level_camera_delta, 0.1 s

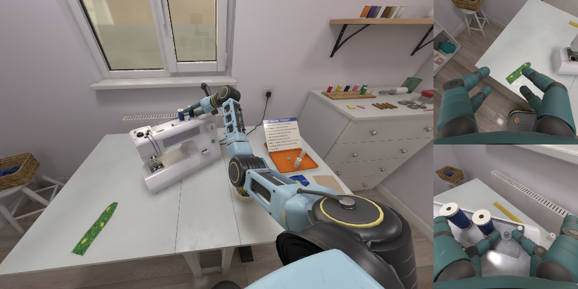R -100 336 674, -68 52 52, 60 -1 80, 112, tips 19 -92 115, 19 92 115, -19 18 131, -19 -18 130. L -477 294 98, -41 77 50, 77 0 63, 51, tips 19 34 131, 19 -33 131, -19 -33 131, -19 33 131. Base. Head -34 40. Camera 1374, 0 65 76, 100 0 0

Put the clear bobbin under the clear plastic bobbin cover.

R499503501499499501500t500500500i500499500m500494498r500505499 L500500501500500500499t500500500i500499500m500500500r500500500 B500500500
